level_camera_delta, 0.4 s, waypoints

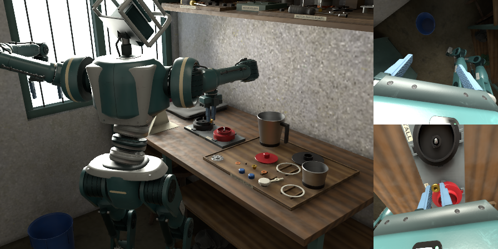R 102 680 1750, 0 100 -1, 82 1 57, 21. L -644 494 1608, -1 100 -1, 100 0 -7, 110. Base. Camera 779, -1 38 93, 100 3 0

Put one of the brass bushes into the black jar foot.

R469499578501501500479 L500500500 B500500500
